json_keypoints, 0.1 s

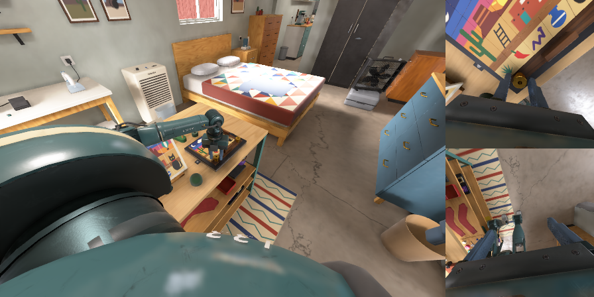R 356 -216 319, 0 0 -100, 0 -100 0, 110. L 447 384 52, 0 -1 -100, 53 -85 1, 36. Base. Head 39 44. Camera 93 52 572, 56 46 -69, 64 -77 0
{"right": {"points": [356.1, -216.1, 438.7, 356.1, -151.1, 318.7, 356.1, -281.1, 318.7]}, "left": {"points": [446.8, 385.7, 172.1, 461.8, 360.4, 52.5, 432.0, 408.0, 51.8]}, "base": [0.0, 0.0, 0.000], "head": [0.689, 0.766]}

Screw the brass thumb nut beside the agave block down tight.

{"right": {"points": [356.1, -216.0, 438.8, 356.1, -151.0, 318.8, 356.1, -281.0, 318.8]}, "left": {"points": [447.2, 385.1, 172.4, 471.8, 371.3, 52.5, 422.4, 396.9, 52.4]}, "base": [-0.1, 0.0, 0.000]}
